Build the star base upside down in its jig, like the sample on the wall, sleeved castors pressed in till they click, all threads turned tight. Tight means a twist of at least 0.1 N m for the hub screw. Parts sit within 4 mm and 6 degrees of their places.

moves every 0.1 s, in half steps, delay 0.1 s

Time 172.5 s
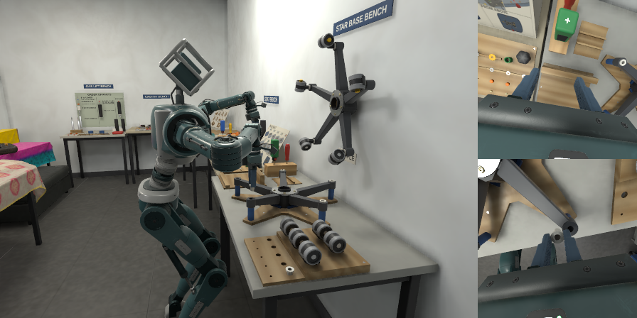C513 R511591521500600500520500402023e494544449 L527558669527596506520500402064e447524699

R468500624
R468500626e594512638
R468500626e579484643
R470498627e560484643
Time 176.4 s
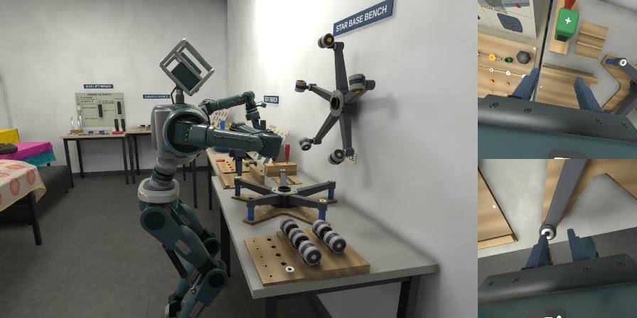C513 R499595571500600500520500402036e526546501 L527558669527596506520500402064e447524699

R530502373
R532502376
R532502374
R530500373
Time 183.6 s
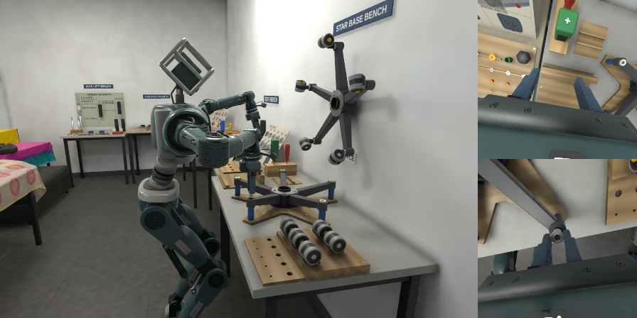C513 R510595511500600500520500402022e481539442 L527558669527596506520500402064e447524699

R500510500
R500512500
R500510500
hold
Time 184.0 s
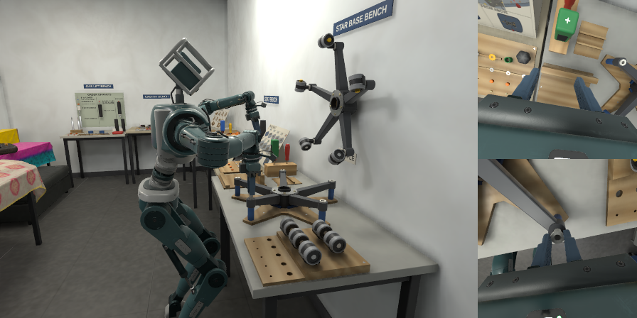C513 R510596511501600499520499402022e481539442 L526558669527596506520500402064e447524699

hold
R500504500
R500496500
R500490500
R500484500
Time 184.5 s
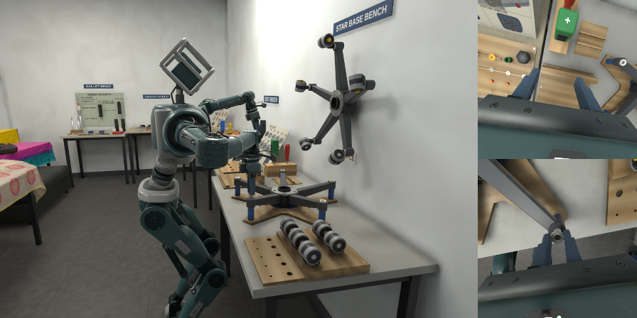C513 R510596511500600500520500402022e481539442 L527558669527596506520500402064e447524699

hold
R500496500
hold
hold
R500504500
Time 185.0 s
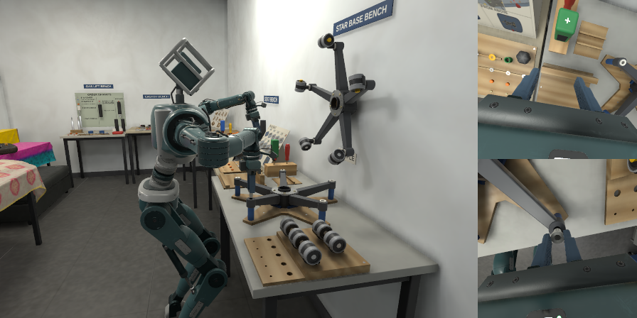C513 R510594511500600500520500402022e481539442 L527558669527596506520500402064e447524699

R498508500
R498510500
R498508500
R500510500
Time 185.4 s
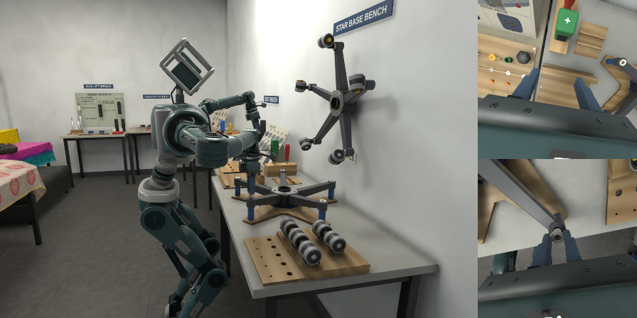C513 R510596511500600500520500402022e481539442 L527558669527596506520500402064e447524699

R500512500
R500510500
R500504500
hold
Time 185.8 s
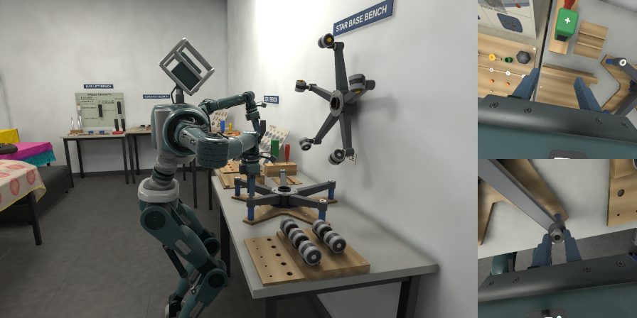C513 R510597511500600500520500402022e481539442 L527558669527596506520500402064e447524699

hold
R500506500
R500514500
R500518500
R500518500500500500513
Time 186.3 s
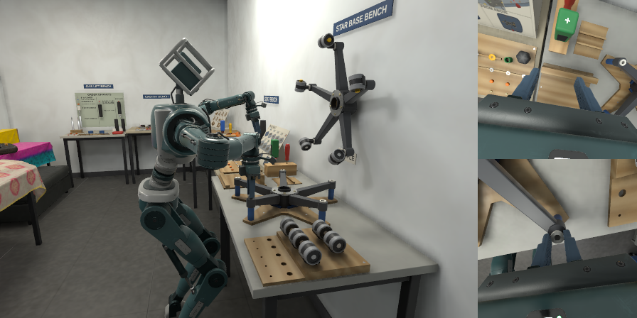C513 R510599511500600500520500402022e481540442 L527558669527596506520500402064e447524699

hold
hold
R500500500
R500498500
R500484500
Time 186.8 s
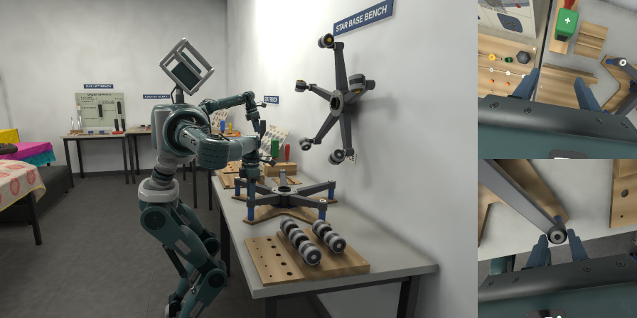C513 R510601511500600500520500402035e481540442 L527558669527596506520500402064e447524699

R503468496500500498532
R523464478502500492500
R544468454503500484500
R566478430505500475500
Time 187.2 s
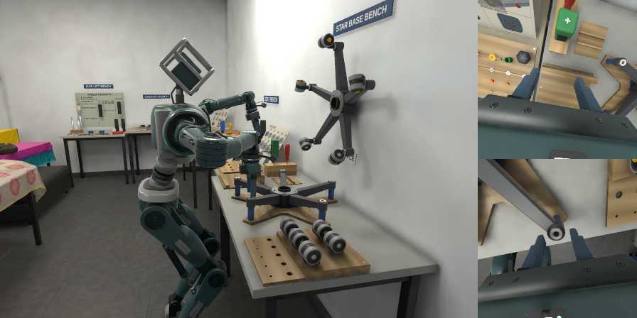C513 R512596509503600500520500402049e479539441 L527558669527596506520500402064e447524699

R579488416507502467500
R586492411507502465500e418488481
R586490411507500465500e433498488
R586488411505500464500e444496495
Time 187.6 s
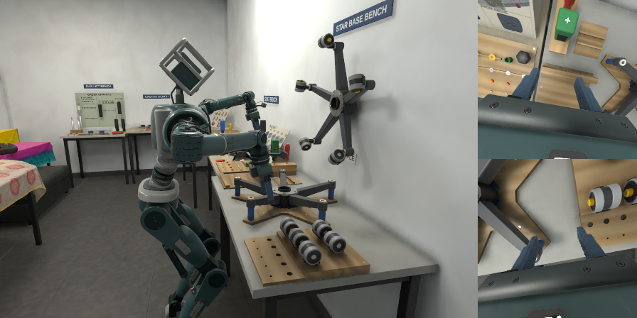C513 R527593493524597505519500402067e462535436 L526558669527596506520500402064e447524699

R581492413505500466500
R569514424504500472500
R552532445504500478500
R531542470503502486500
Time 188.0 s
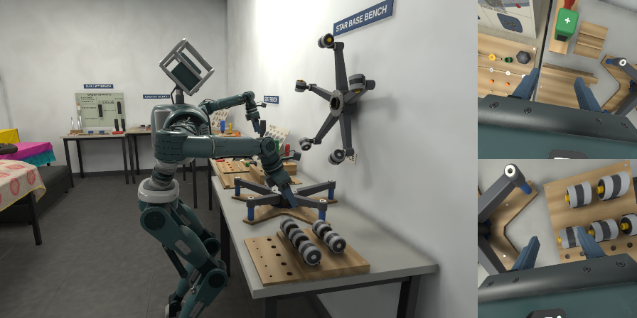C513 R544592475546589509519500402067e453534435 L527558669527596506520500402064e447524699

R510540490
R502524500
R500508502
hold
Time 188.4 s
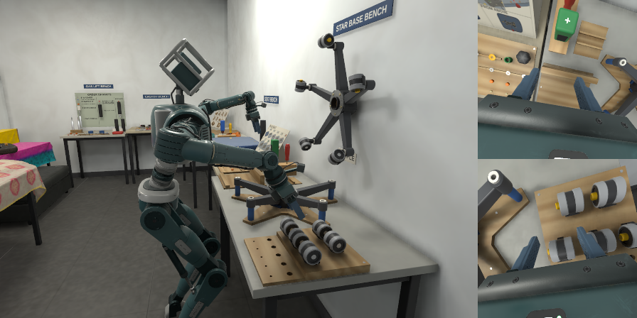C513 R548599471551585510519500402067e454534435 L527558669527596506520500402064e447524699

hold
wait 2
R500518500500498502500
R500536500500496502500
R500544500500496502500
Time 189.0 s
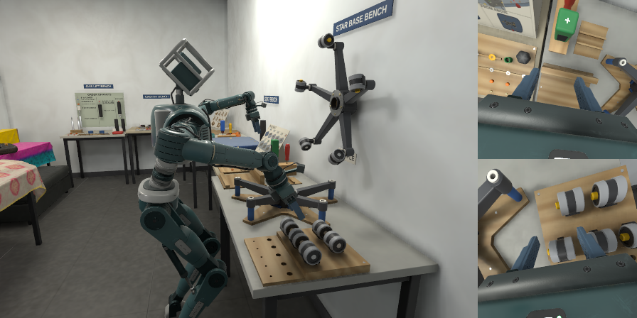C513 R548602471550586510519500402067e455534435 L526558669527596506520500402064e447524699

R500544498
R500540500
R502534500500500500460
R500520500500500500460
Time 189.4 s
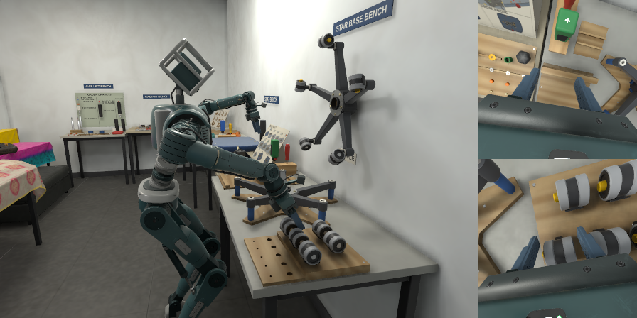C513 R548611471549586510521500402067e459535436 L527558669527596506520500402064e447524699

R500508500500500500460
R500500500500500500460
R500500500500500500490
R500500500500500500490
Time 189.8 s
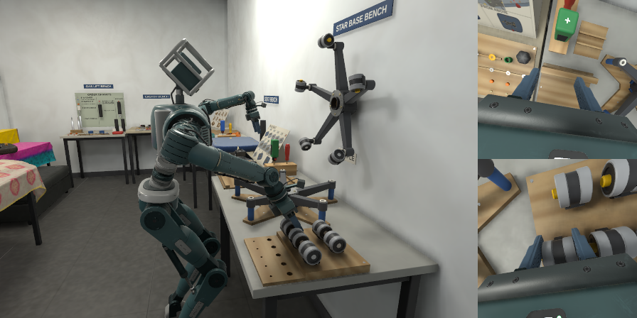C513 R548613471549586510521500402050e459535436 L527558669527596506520500402064e447524699

R500496500500500500490
R498482500
R498462500
R498442500
R500430500
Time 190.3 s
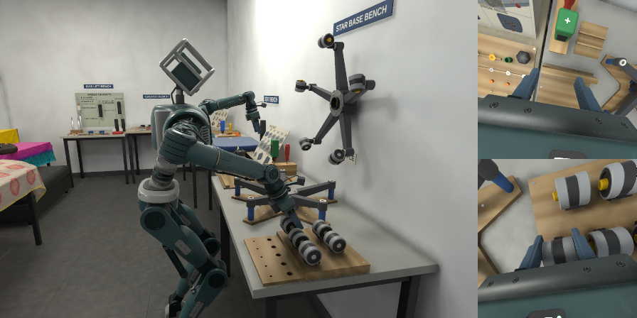C513 R548607471549586510521500402049e456534435 L527558669527596506520500402064e447524699

R501414506e480502498
R503404515e488506500
R508418549e520508502
R515446587
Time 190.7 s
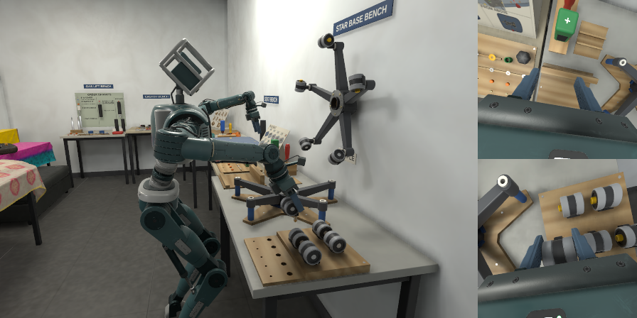C513 R548591472550586510521500402049e453534435 L527558669527596506520500402064e447524699

R521474615500500502500
R521492625
R520500629
R524500632
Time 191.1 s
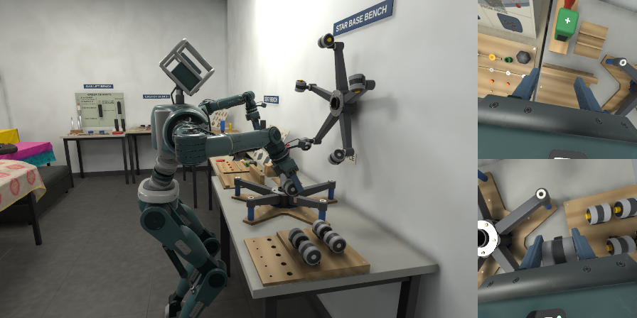C513 R552584494548587510521500402049e470536438 L527558669527596506520500402064e447524699

R531500627502500502500e624512560
R540500625
R548498622500502502500
R555500620
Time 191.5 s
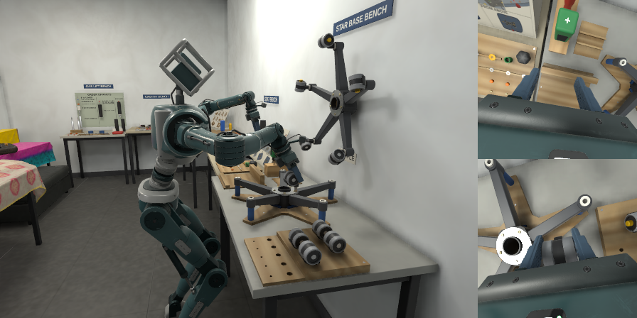C513 R558584521548587510521500402049e496540450 L527558669527596506520500402064e447524699

R562498617
R565498611500498500500
R570498606
R578500596502500500500
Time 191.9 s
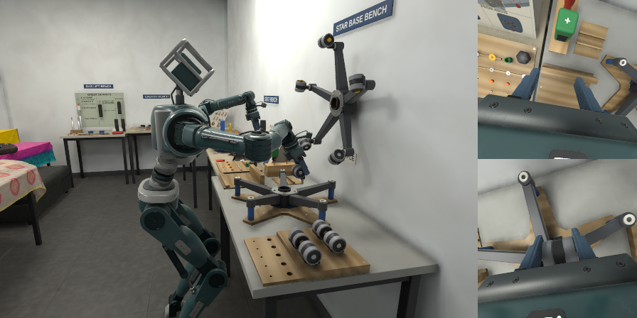C513 R571584545547588509520500402049e516541472 L527558669527596506520500402064e447524699

R587500573
R596500550500500500500
R602500531
R600500523
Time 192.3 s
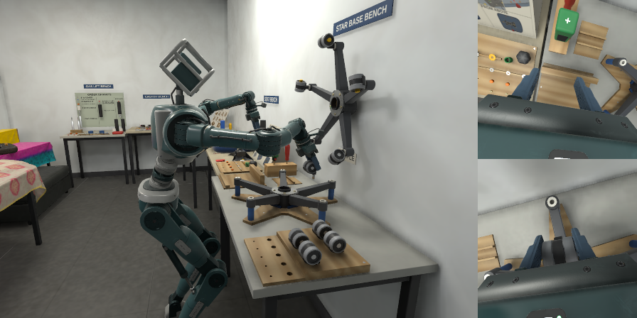C513 R589584562546588509519500402049e525542493 L527558669527596506520500402064e447524699

R579502514
R554504507
R529504500
hold
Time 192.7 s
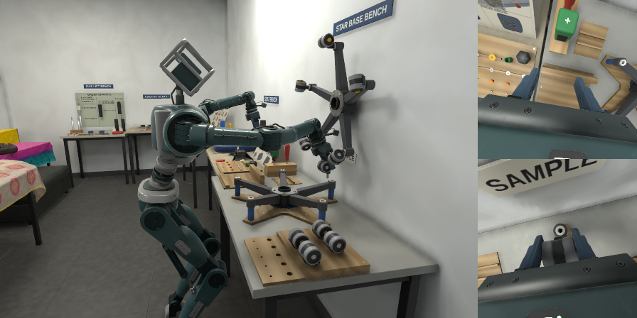C513 R605585566546588509519500402049e528541508 L527558669527596506520500402064e447524699

hold
R500500498
hold
R508504500500500502500
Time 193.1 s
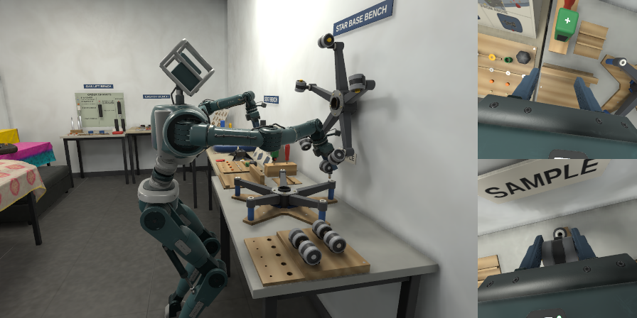C513 R607585566547588509520500402049e528541508 L527558669527596506520500402064e447524699

R514506501501500504500
R516506503501498504500
R514506503499498504500
R510506502500500502500
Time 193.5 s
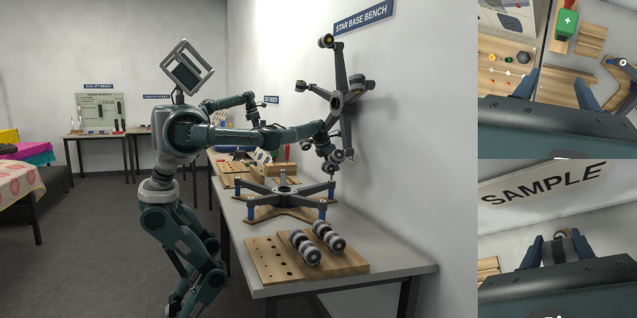C513 R610587566544590510521500402049e528541513 L527558669527596506520500402064e447524699

R504506501
R500510500
R500512498
R500510500
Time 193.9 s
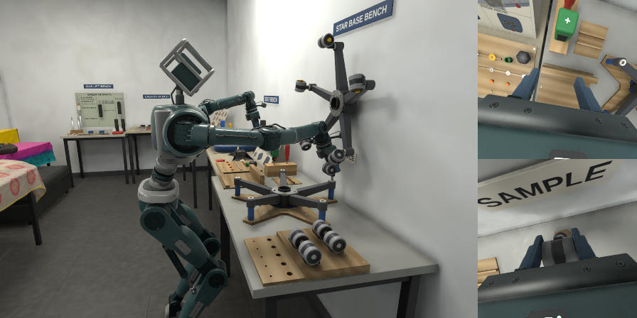C513 R610588566544589509520501402049e528542514 L527558669527596506520500402064e447524699

hold
R498500500
hold
hold
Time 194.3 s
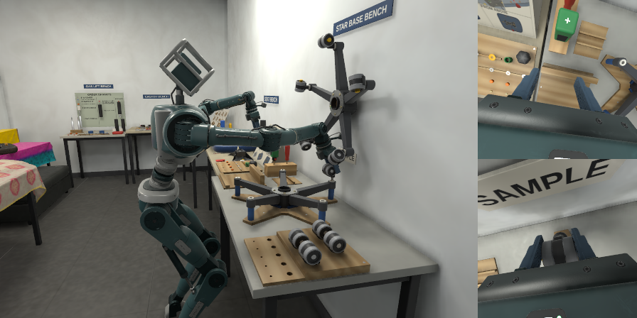C513 R610589566544589509520500402049e528543514 L527558669527596506520500402064e447524699

hold
R500506500
R500514500
R500518500
R500518500
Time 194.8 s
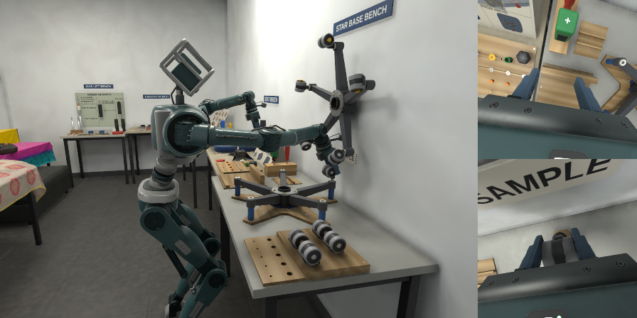C513 R610592566544590509520500402049e528544514 L527558669527596506520500402064e447524699

R502518500
R504522503
R506532501
R508540502
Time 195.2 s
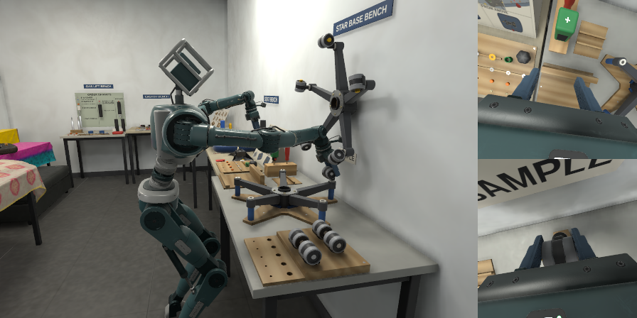C513 R610593566544589509520500402049e528544515 L526558669527596506520500402064e447524699

R508542502
hold
R504530501
R502516500
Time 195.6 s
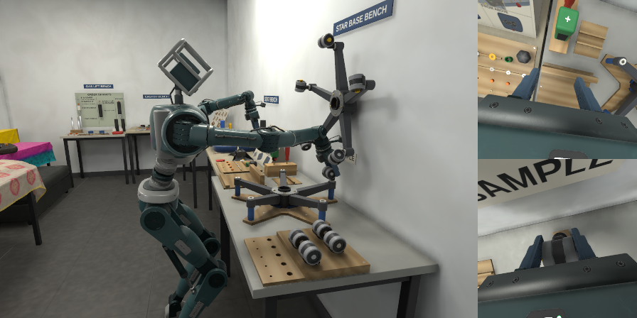C513 R610593566544589509520500402049e527544516 L526558669527596506520500402064e447524699

R500504500
R500494500
R500492500
hold
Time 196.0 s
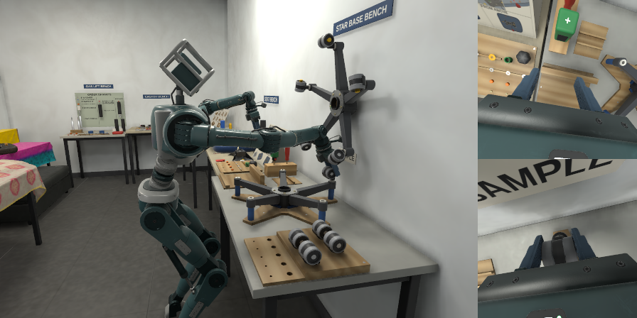C513 R610592566543590509520500402049e528544514 L527558669527596506520500402064e447524699

hold
hold
R500488500
R500474502
R500468502
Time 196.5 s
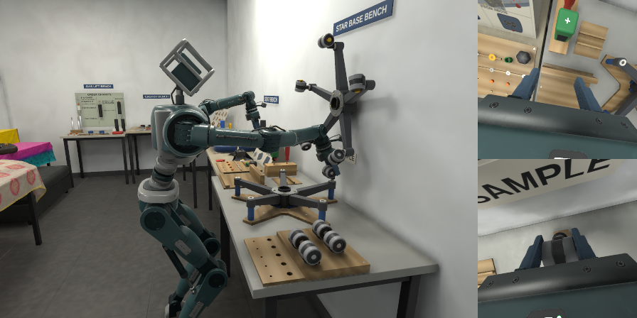C513 R610591566544589509520500402049e528543514 L527558669527596506520500402064e447524699

R498474500
R498482500
R500492500
hold
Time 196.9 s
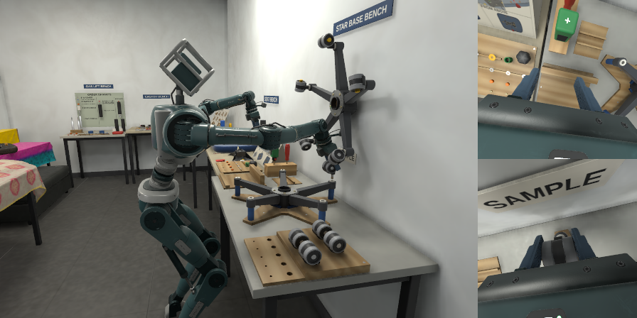C513 R610585566544589509520501402049e528541514 L527558669527596506520500402064e447524699

hold
R500508500
R500514498
R502514498498500500500
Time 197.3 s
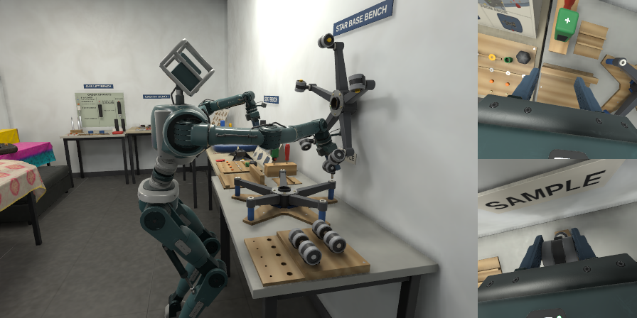C513 R610586566544589509520501402049e528541514 L527558669527596506520500402064e447524699

R502510500
R500510502
R498514500
hold
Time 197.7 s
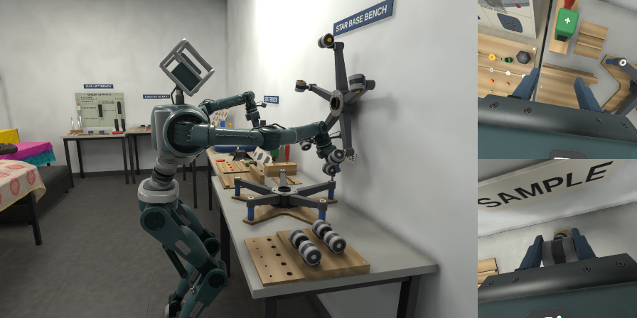C513 R611589566544589509520500402049e528542515 L527558669527596506520500402064e447524699

R500504500
R500500500
hold
hold
R500506500
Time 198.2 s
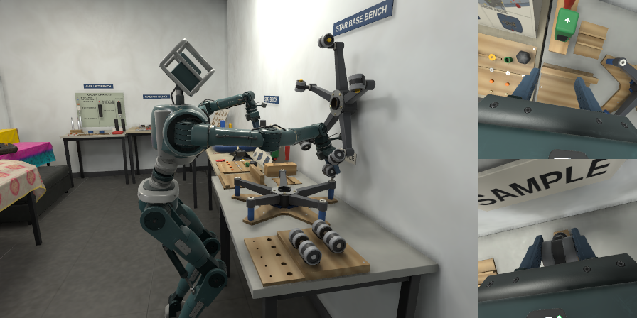C513 R610590566544589509520500402049e528543514 L527558669527596506520500402064e447524699

R500514500
R500518500
R500518500
R502516500
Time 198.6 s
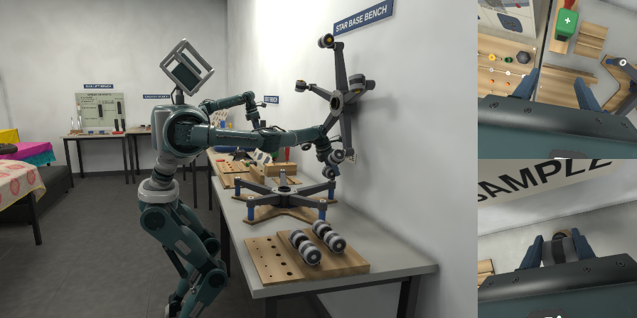C513 R610593566544590509520500402049e528544514 L527558669527596506520500402064e447524699

R504522501
R506530501
R508540502
R508546500
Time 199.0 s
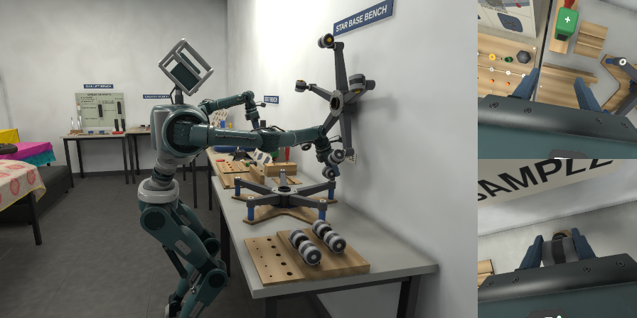C513 R610593566544589509520499402049e528544515 L526558669527596506520500402064e447524699

R510552500
R510554500
R508550500
R506538499
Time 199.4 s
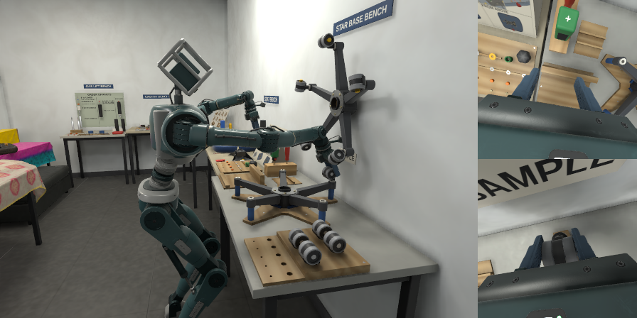C513 R611593566545589509520499402050e527544516 L525558669527596506520500402064e447524699

R504524499
R502510498
R500498498
R500496500
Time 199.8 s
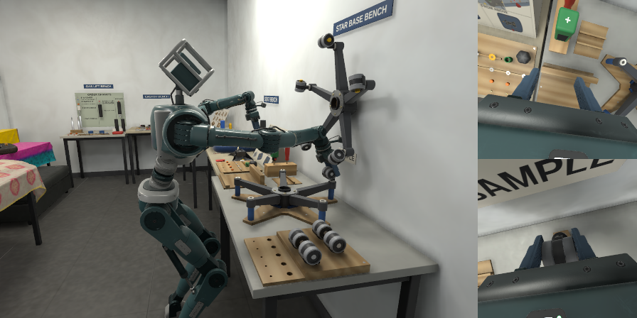C513 R610593566545589509520500402049e528544514 L526558669527596506520500402064e447524699

R500494500
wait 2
R500502500
R500510500500500502518
hold
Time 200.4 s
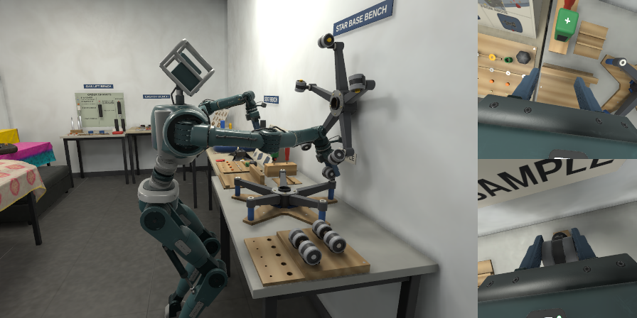C513 R610593566545589509520500402049e528544514 L527558669527596506520500402064e447524699

R500510498
hold
R498496500
R490480498
